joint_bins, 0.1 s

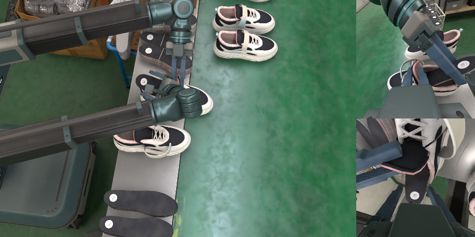R joints -22 188 191 47 -112 39, 633 237 118, -59 49 -64, -29 -87 -40, 64. L joints 21 139 175 50 -104 -106, 728 240 122, 4 -78 -62, -100 0 -6, 14. Torso joints 532. Camera 789 -225 1087, -4 34 -94, 99 12 0

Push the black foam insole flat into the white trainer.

129 124 124 134 132 130 216 128 128 128 128 128 128 31 128
